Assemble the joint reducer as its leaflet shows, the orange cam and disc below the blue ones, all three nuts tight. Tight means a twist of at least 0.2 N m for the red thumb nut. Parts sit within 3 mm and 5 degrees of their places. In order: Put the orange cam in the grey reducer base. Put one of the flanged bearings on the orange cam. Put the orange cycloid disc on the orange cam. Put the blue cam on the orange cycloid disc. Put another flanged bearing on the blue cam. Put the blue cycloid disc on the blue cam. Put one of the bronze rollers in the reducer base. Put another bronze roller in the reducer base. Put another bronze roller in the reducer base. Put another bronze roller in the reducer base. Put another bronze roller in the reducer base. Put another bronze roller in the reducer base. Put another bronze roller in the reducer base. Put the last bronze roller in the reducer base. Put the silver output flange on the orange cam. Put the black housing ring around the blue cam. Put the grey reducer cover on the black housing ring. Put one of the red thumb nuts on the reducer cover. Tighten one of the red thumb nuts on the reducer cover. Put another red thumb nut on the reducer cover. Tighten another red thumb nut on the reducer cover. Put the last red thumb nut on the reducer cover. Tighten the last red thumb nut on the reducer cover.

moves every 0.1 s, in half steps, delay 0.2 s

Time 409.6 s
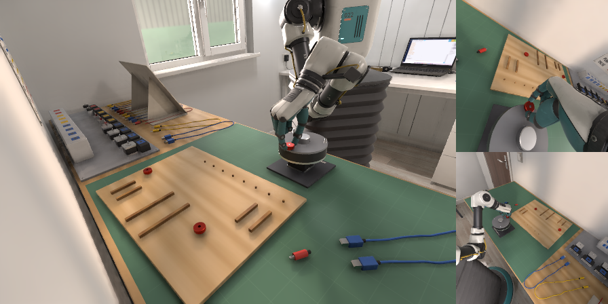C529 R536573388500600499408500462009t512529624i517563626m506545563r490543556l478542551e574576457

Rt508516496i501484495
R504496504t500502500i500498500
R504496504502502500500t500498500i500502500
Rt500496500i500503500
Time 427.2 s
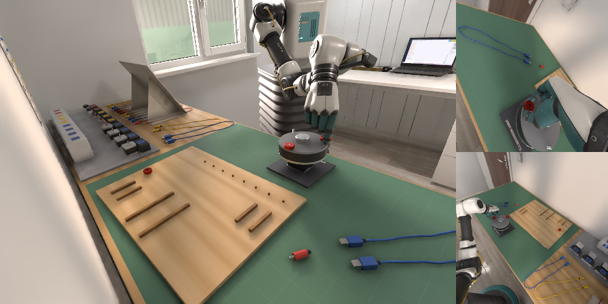C529 R560573392501600500442501419011t515529624i515564625m507545563r490543556l478541551e569559484

R504496501500604502500
R504494501500600502500
R502494500500586502500
R502494500500570500500t505511497
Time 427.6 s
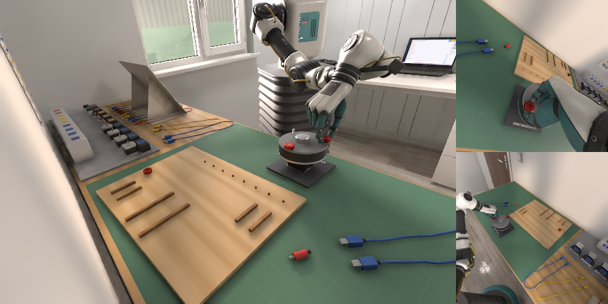C529 R560573392500600500405500470011t514529624i515563625m507545563r490543556l478541551e572546474

R502494500500562500500
R502494500500550500500
R502494502500528500500
R502494502500510498500
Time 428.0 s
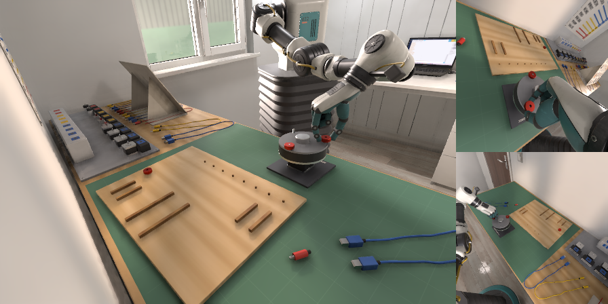C529 R561573392499600500403500523010t514529624i515564626m507545563r490543556l478541551e572529465

hold
hold
R502494500500494500500t504509498i501490497
R502494500500486500500t502504499i501496499
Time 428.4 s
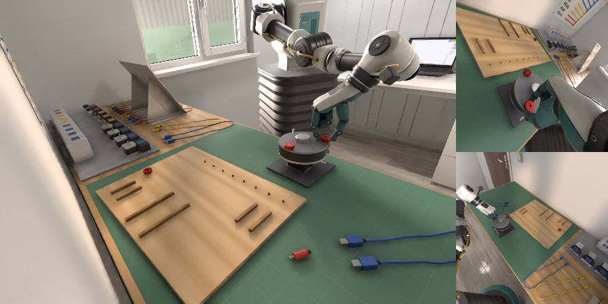C529 R561573392500600500404500527011t515529624i515564626m507545563r490543556l478541551e572527464

R502496500500464500500t500499500i500501500
R502496500500442500500t499497500i500503500
R502496502500422500500t500496500i500503500
R501496504500408500500
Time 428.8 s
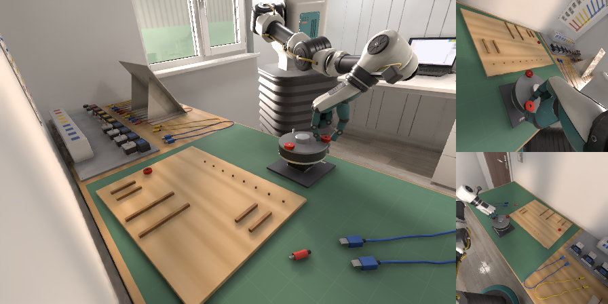C529 R561573392500600500400500504013t515527624i515566626m507545563r490543556l478541551e572537469

R501496504500400500500t500499500i500503500m500499502r500499501l500499501
R501496504500396500500i500502500m500499506r500497503l501498503
R502496502500394500500m500498507r500498506l500498505
R500498502498392502500t500500501m500499507
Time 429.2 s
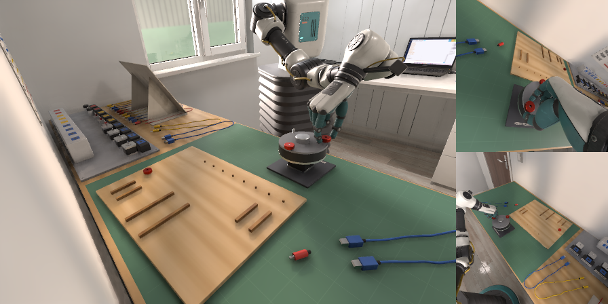C529 R561572392501600501420501439017t515525624i515569626m507544565r490541557l478540552e571554481

R500496502498390500500m500500502r500500503
R502496502500392500500m500500502r500500502l501500502
R502496502500394500500m499500502r500500502
R504496503500392500500r500500502l501500502
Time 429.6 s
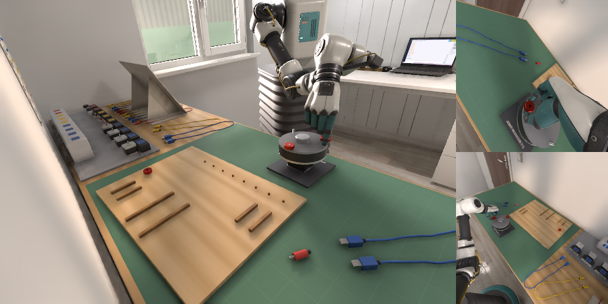C529 R560573392500600500475500403017t515525625i515570626m507543571r490540562l478539556e563562485

R504496503500392498500m500500502r500500502l500500502
R502496502500390498500m500501502r500500502
R500496502500390498500r500500502
R502496502500392498500l500500501
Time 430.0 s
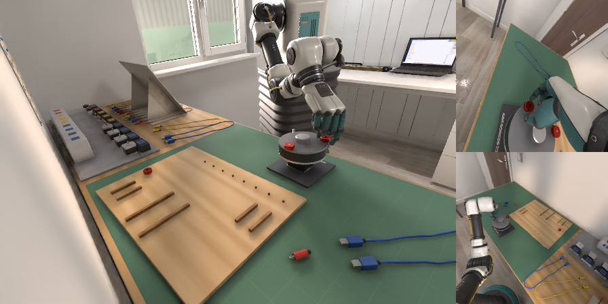C529 R561573392499600500549500413017t515525625i515570626m506543573r490540564l479539559e547561480

R502494502502394498500
R502494502502396498500
R501494504502410498500
R501494504500430498500
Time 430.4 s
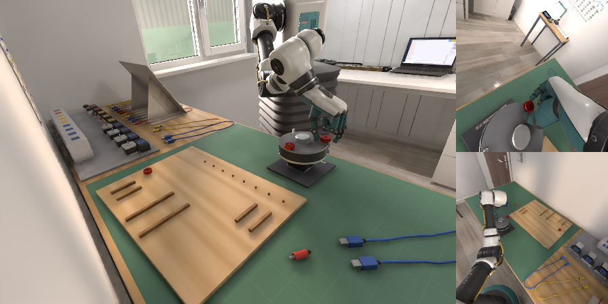C529 R561573392499600500598501480017t515525625i515570626m506544574r490540566l478539560e540548468

R501496504500442498500
R501496504500446500500
R501494504500462500500
hold
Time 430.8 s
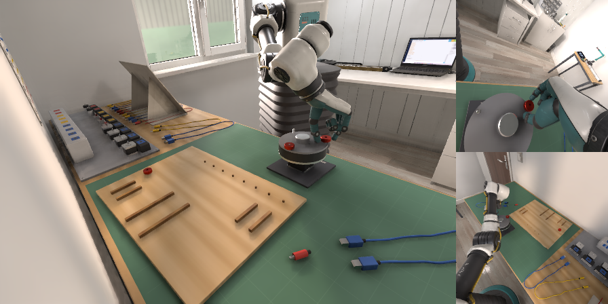C529 R560573392500600500597500526017t515525625i515570626m506544574r490540566l478539560e543532460

hold
hold
hold
R502498502500502502500t501503500i500496500
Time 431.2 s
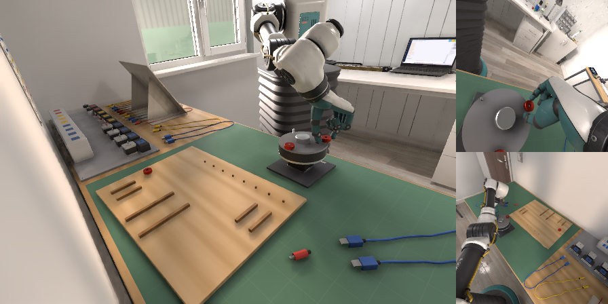C529 R560572392500600500595500533017t515525625i515570626m506544574r490540566l478539560e544528459

R504498503500508500500t501506500i500494500
R503496505500518500500t500506500i500494500
R499496504500532500500t500505500i500493500
R501498504500550500500t500503499i500495499
R501498504500568500500t502507498i501491497m500500498r500500498l501500498
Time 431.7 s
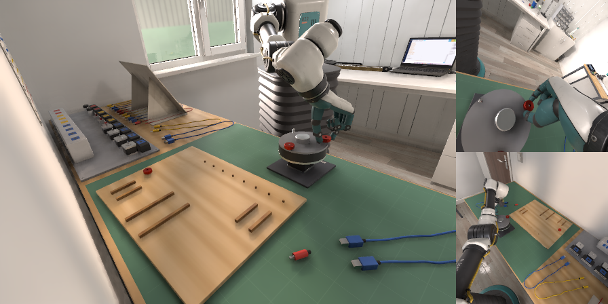C529 R561572392500600500598500521011t514529625i515566626m506544574r490540566l478539560e543534461

R501498504500580500500t502512496i502486495m500500497r500500497
R502498502500594500500t503514496m500500497l501501497
R502498502500604502500m500500497r500500497
R501496504500612500500i502487496m500500497r500500497l501500497
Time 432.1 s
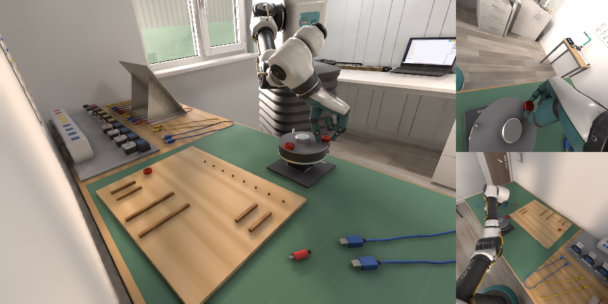C529 R560573392500600500594500467010t514530624i515564625m506544572r490540563l479539558e539551471

R504496503500612500500m500500497l500500498
R504496503500614500500m500500497r500500497l500500498
R504496503500612502500m500500497l500500498
R504496503500612502500
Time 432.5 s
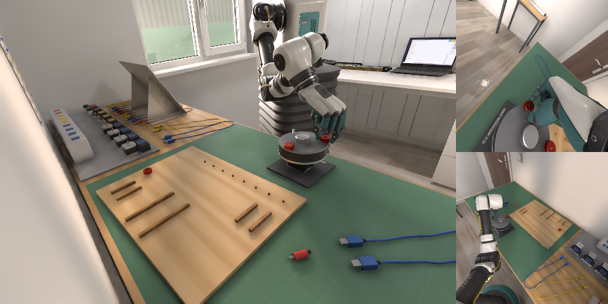C529 R560573392501600501551500414010t515530624i515564625m506544569r490540561l479540555e549563482

R504496501502612502500m500500497r500501498l500501498
R504496501502612502500
R504496501501614504500
R504496501501612504500m500501498r500501498l500501499
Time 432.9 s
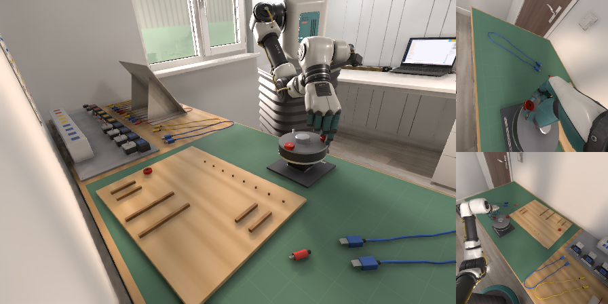C529 R560573392502600500474501403010t515529624i516564625m506544565r490541558l479540553e565561485

R504496501502612502500
R504496501500612502500
R502496500502606502500r499502499
R502494500502588502500
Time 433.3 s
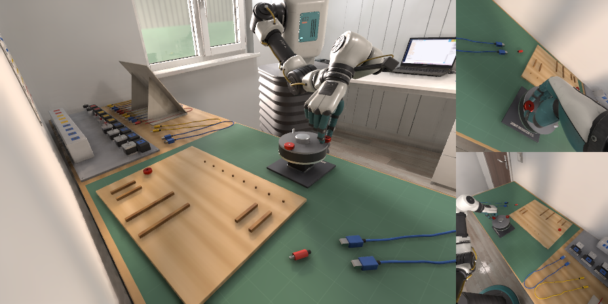C529 R560573392501600500409501460010t514529624i515564625m506545563r490542556l478541551e572550478

R502494500502572500500
R502494500502562500500
R502494502502554500500
R502494502500532500500t506513496
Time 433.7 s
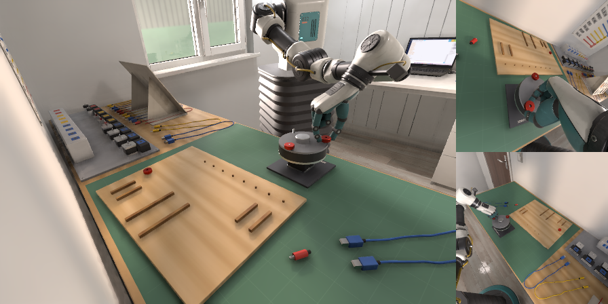C529 R561573392500600500401500513010t513530624i515564625m506545563r490543556l478542551e572534467

hold
hold
hold
R502496502500500500500
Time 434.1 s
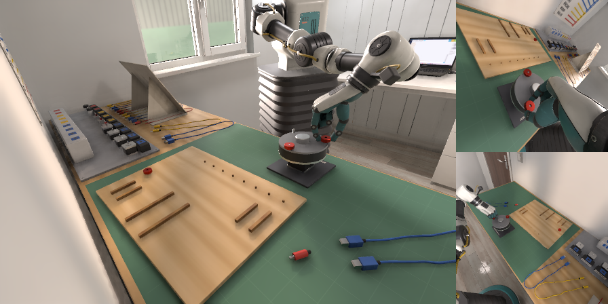C529 R561573392500600499404500527010t514530624i515565625m506545563r490543556l478542551e572527464

hold
hold
hold
hold
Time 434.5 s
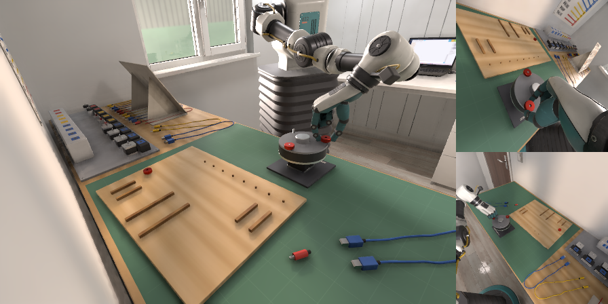C529 R561573392500600499404500528010t514530624i515565625m506545563r490543556l478542551e572528465

R500494502502494500500t502506499i501493499
R500494500502484500500t500499500i500499500
R500494500502464498500t500498500i500502500
R502496502502442498500t500497500i500504500
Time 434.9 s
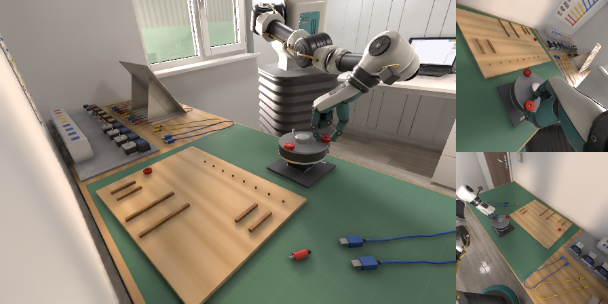C529 R561573392500600499403500523011t514529624i515565626m506545563r490543556l478542551e572530465

R501496504500424500500
R503496505500412500500t500498500i500502500
R503496505500402500500
R501496504500396502500m500499502r500499502l500500502
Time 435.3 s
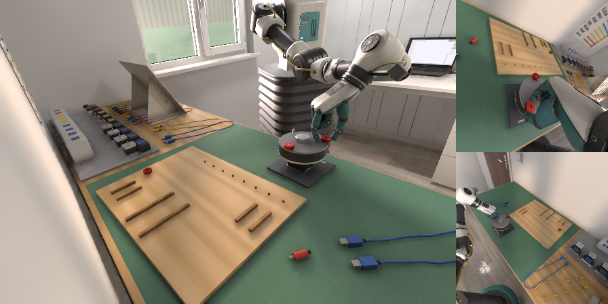C529 R561573392501600500402501482016t514526624i515569626m506545563r490543556l478542551e572547475

R500496502498394502500m500499506r500498504
R500496502498392500500t501499500r501497505l501498505
R500496502500392500500m500500506r500499506l500499503
R502498502500392500500m500500502r500500504
